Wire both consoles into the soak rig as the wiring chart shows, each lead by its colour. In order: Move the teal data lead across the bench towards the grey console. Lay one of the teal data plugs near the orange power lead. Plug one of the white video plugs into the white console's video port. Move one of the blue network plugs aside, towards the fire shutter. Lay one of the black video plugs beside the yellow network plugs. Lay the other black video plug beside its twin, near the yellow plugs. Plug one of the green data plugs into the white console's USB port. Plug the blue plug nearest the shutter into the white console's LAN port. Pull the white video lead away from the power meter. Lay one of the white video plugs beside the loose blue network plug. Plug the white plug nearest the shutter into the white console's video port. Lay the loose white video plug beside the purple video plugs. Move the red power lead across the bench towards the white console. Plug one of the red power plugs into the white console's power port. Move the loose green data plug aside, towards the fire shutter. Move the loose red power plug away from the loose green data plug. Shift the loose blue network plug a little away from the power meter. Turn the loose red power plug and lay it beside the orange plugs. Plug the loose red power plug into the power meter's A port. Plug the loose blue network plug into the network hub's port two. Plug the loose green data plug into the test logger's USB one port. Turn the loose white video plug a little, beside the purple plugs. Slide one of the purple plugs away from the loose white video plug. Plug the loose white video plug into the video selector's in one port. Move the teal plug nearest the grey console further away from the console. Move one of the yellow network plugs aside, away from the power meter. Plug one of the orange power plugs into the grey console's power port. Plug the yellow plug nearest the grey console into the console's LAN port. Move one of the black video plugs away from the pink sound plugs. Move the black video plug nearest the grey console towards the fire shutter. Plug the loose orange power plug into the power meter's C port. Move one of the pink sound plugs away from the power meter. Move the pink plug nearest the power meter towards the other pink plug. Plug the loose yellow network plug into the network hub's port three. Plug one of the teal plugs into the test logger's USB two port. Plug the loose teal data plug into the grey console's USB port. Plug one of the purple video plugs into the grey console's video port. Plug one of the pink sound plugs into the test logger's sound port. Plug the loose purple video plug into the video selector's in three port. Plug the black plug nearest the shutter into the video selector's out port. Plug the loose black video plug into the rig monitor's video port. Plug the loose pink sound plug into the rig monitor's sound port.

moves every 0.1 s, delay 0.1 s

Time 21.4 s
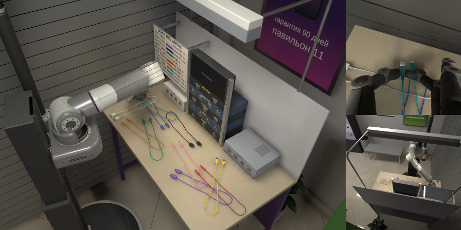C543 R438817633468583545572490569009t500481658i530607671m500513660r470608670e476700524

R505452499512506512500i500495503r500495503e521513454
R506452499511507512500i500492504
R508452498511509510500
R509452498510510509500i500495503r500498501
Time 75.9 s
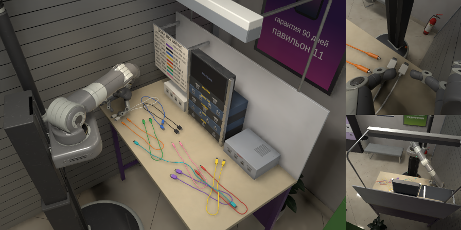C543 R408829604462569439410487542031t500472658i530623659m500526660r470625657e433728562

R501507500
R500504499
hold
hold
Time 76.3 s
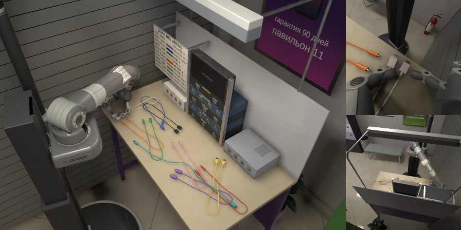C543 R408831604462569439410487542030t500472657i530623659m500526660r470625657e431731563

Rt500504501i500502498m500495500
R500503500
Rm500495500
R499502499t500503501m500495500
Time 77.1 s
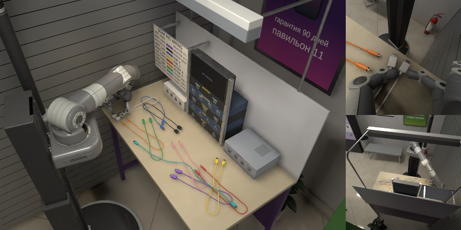C543 R409832604462569439410487542016t500477658i530622660m500516660r470625657e431731563

Rt500504500m500495500
Rt500505500m500500499
Rt500500499m500498499
Rt500502499i500502498m500495498r500498502
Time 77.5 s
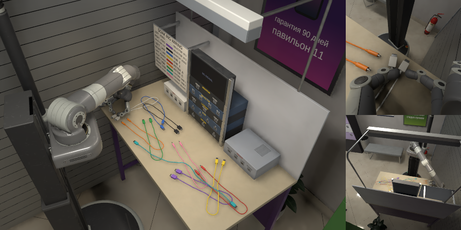C543 R408832604462569439410487542011t500480658i530622660m500515661r470625657e431731563

Rt500502498i500497502m500493497r500494505
Ri500494505r500493506
Rt500503499i500494505m500494497r500493506
Ri500497502r500492506
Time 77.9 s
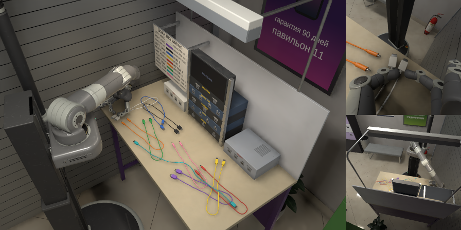C543 R408832604462569439410487542009t500480657i530615665m500512660r470621660e431731563

Ri500498502
Ri500498501r500492506
Rt500502499i500499500m500497498r500497502
R500502499t500498500i500505496m500504500r500500501
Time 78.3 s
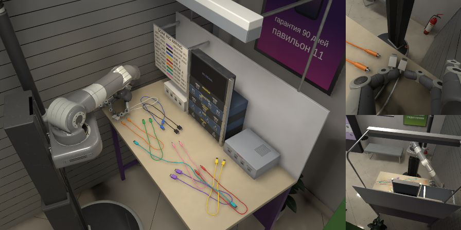C543 R408831604461569439410486542008t500480658i530610669m500512660r470618662e431731563

R500501499t500493501i500511492m500512500r500505496
R500500500t500492502m500514501r500505496
R500498500t500491502r500504496
R500495499t500493501i500505496r500502498
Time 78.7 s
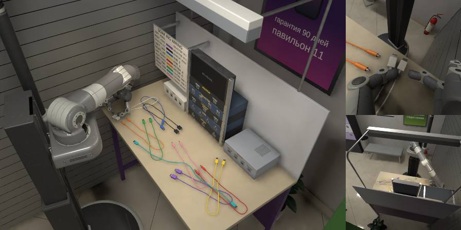C543 R408831604461569439410486541024t500475658i530617663m500523660r470623658e431731563

R501491499t500494500i500505496r500502498
R500485500t500498500i500505495r500503497
R500485500t500501500i500504496r500504496
Rt500502500i500505496r500504496
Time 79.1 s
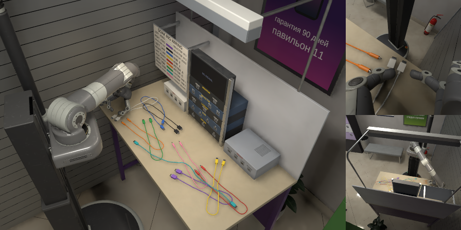C543 R408826604462569439410487541033t500470658i530621661m500526660r470621660e433727563

Ri500505496
R500500500
hold
R500502498500497500500
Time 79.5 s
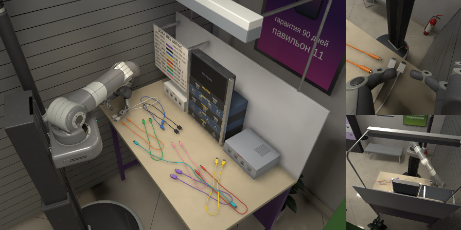C543 R408826604462569439410487541031t500472658i530624658m500526660r470621660e434725563

R500507494500492500500
R500511494500492500500
R501512498
R502510500
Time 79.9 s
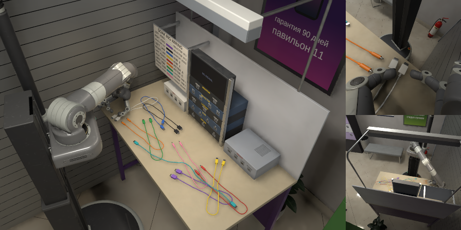C543 R408829602467569436407486533031t500472658i530623658m500526660r470621660e431727564

R501508500
R500505500
hold
hold
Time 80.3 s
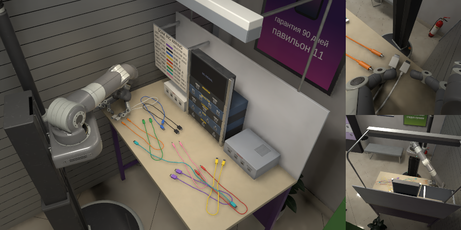C543 R409831602467569436407487533030t500472657i530623658m500526660r470621660e429730564

Rt500503501m500496500r500503497
R499502499t500504501m500495500
Rm500495500
Rt500503501m500495500r500504496
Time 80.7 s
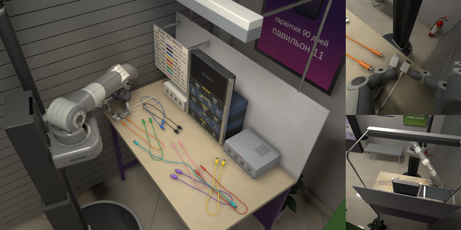C543 R409831602468570436407487533024t500475658i530623658m500522660r470621661e429730564

Rt500503500m500495500
Rt500503500m500495500
Rt500504500m500495500
Rt500504500m500495500
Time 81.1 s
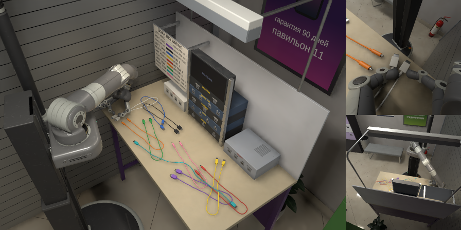C543 R409831602468570436407487533016t500477658i530623658m500516660r470620661e429730564

Rt500504500m500495500
Rt500504500m500495500
Rt500500499m500499499
Rt500502499i500499500m500495497r500503497
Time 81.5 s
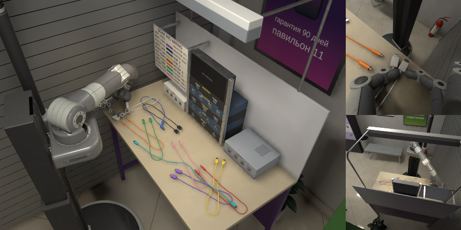C543 R409831602467569436407487533010t500480658i530623658m500513661r470620661e429730564

Rt500504498i500496504m500493496r500499501
Ri500493506r500496503
Ri500494505r500495504
Ri500494505r500494505
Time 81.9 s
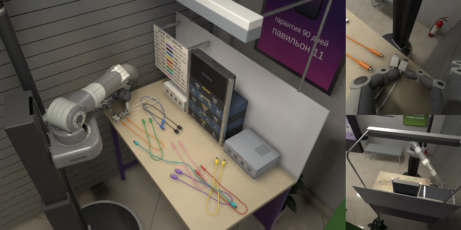C543 R409831602467569436407487533009t500480658i530618663m500512660r470618663e429730564

Rr500493505
Rm500494497r500495504
R500500499t500506498m500491496
R501499499t500507497m500491495
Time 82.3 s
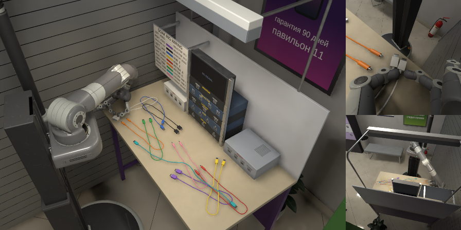C543 R408831603467569436407486533008t500480658i530611668m500511660r470614666e429730564

R500497500i500500499m500490495r500498502
R500492500t500506497m500493497r500497502
R502482500499501499500t500506498i500500499m500494498r500497502e510486497
R504473501500504500500t500506498i500502499m500493497r500496502
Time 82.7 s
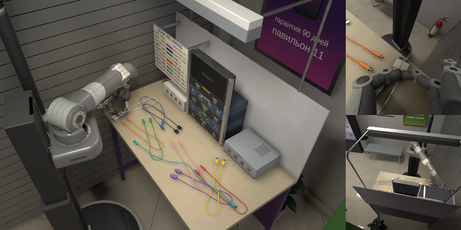C543 R409829602467569436407487533000t500485656i530606671m500504656r470611668e430728564

R505477501500507500500t500506498i500503498m500492497r500496503
R503489500t500506497i500503498r500495503
Rt500507497m500491496r500495503
Rr500499501
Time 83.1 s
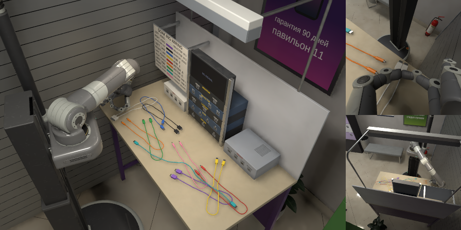C543 R410821603463570438409487539000t500486657i530606672m500504658r470606672e437721562

Rt500505498i500499500m500494497r500495503
Rt500501499i500498501m500499500r500493504
R500500501504499499500t500499500i500503498m500502501r500497501
R501501502509497497500t500494500i500515490m500510501r500510494
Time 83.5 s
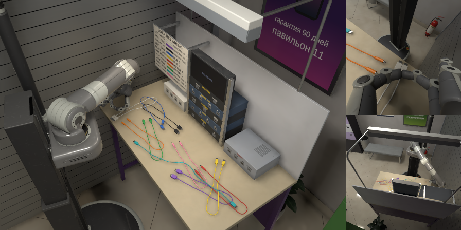C543 R410821603464570438409487539000t500485657i530601675m500505658r470600675e436721562

R502501502512496495500t500491500i500522484m500516501r500521486
R501501503513496495500t500491500i500516488m500516501
R501501504513497496500m500510501
R502501503513497496500i500505496m500504501r500505495
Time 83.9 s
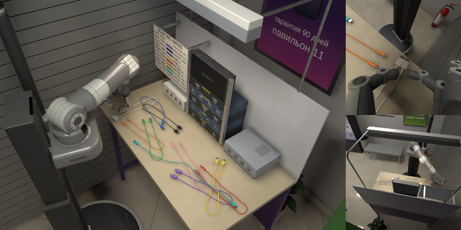C543 R411822604472582450406487531020t500477657i530618663m500520660r470618663e443712559

R502501502513496496500i500505496r500505495
R501501502513496496500t500500501i500505496
R501507502509498497500t500501501i500503497m500499500r500508493
R501516501
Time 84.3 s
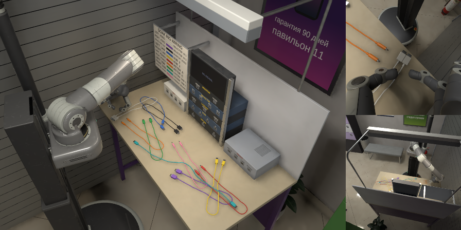C543 R411824606480591465404488524024t500475658i530623659m500522660r470619662e449703554

R500519500r500505496
R500515500i500501499
R500509500
R500503500
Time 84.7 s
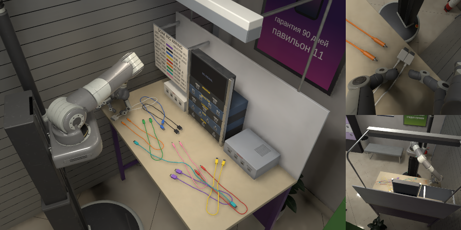C543 R411831606480592466404488524022t500476658i530624657m500522660r470624657e449707555

hold
hold
R500501500
R499502501
R496501505
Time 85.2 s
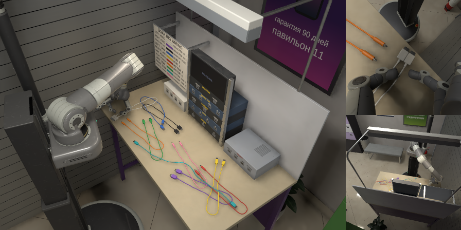C543 R411831606480592466404488524022t500476658i530624657m500522660r470624657e448707555

R493500510
R491500513
R492500513e491508506
R492500513501499500500
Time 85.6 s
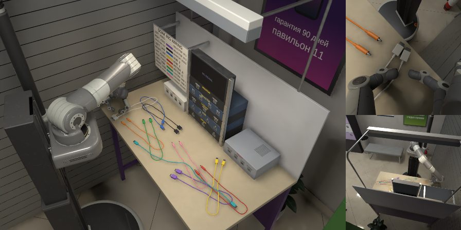C543 R408832611480592466404488524022t500476658i530624657m500522660r470624657e445709557

R492500513
R491501513500500500500
R493499512
R497496506
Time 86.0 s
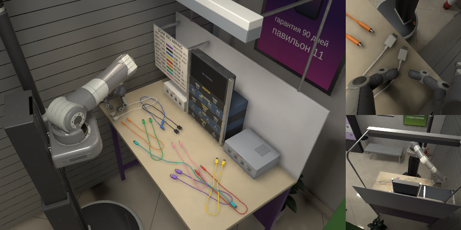C543 R405832617480592466403488523022t500476658i530624657m500522660r470624657e440713560

R501492499
R502485497
R501481498500501501500
R500487497495505503500
